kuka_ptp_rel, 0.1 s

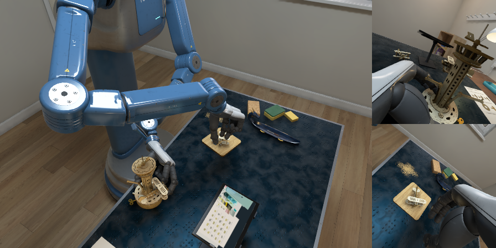R joints 62 53 -84 111 75 -53 -24, 620 -187 161, 5 -17 -98, 21 96 -16, 38, tips 21 37 177, 33 96 178, 9 97 178, -14 57 93, -30 55 84. L joints 25 -7 -91 74 -46 -45 149, 461 -470 40, 14 -86 -49, -99 -11 -9, 86, tips 22 -4 177, 34 -95 178, 9 -127 178, -14 -61 80, -31 -59 73. Torso joints 501. Camera 895 -916 932, -38 63 -67, 86 51 -1

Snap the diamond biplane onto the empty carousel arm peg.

R: PTP_REL {A1 -0.33, A2 0.63, A3 0.55, A4 -0.73, A5 -1.38, A6 0.59, A7 3.09}
R: GRIP(38.5)
L: GRIP(71.2)
